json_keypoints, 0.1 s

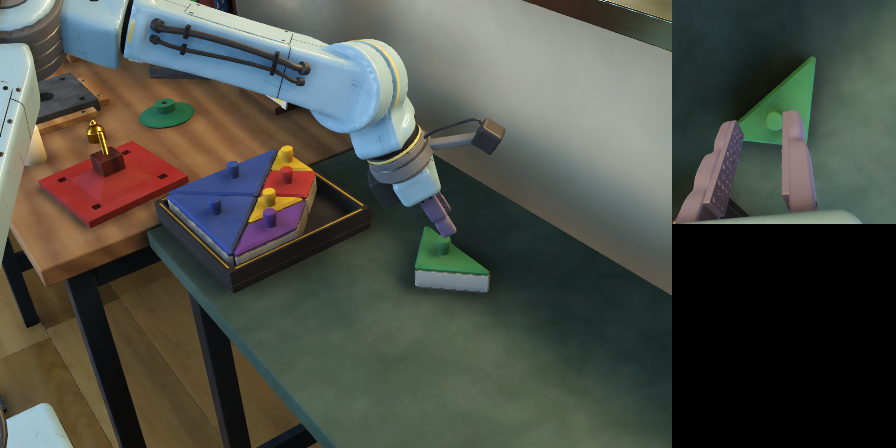R 614 79 82, 39 -22 -90, -52 -85 -1, 31. Camera 135 -497 600, 42 71 -56, 83 -55 -8
{"arm": {"points": [567.3, 106.4, 189.0, 626.8, 101.0, 81.9, 600.3, 57.8, 81.3]}}

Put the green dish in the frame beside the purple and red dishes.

{"arm": {"points": [566.6, 106.5, 183.7, 626.2, 101.2, 76.5, 599.7, 57.9, 76.0]}}
